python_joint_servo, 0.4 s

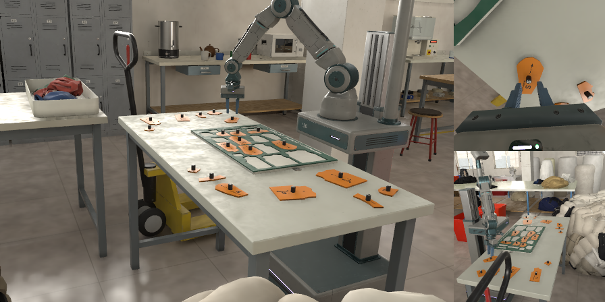R joints 59 40 2 105 -20 32 -102, 312 -460 870, -9 -15 -98, 88 -48 -1, 32. Torso joints 536. Base. Camera 1275 1430 1329, -43 -85 -30, -90 44 4
arm.servo_j([1.028, 0.696, 0.034, 1.831, -0.346, 0.562, -1.787])
arm.gripper.move(0.032)
torso.move(0.536)
base.move(0.000, 0.000, 0.000)

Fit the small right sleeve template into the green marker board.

arm.servo_j([1.026, 0.718, 0.028, 1.832, -0.350, 0.539, -1.779])
